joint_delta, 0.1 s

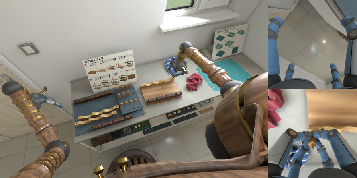R joints 69 57 -84 75 57 -87 -38, 669 -581 116, -1 0 -100, 74 68 0, 14, tips 0 -17 177, 17 0 177, 0 17 177, -17 0 177. L joints 17 22 8 91 -3 -113 64, 638 479 125, 0 0 -100, 0 -100 0, 195, tips 0 110 179, 110 0 179, 0 -110 179, -110 0 179. Torso joints 549. Base. Head -18 56. Camera 105 -23 941, 53 -17 -83, -30 -95 0

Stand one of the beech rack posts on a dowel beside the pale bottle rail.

R499497499497497504499486t500520487i474500484m501472481r525500484 B500500500
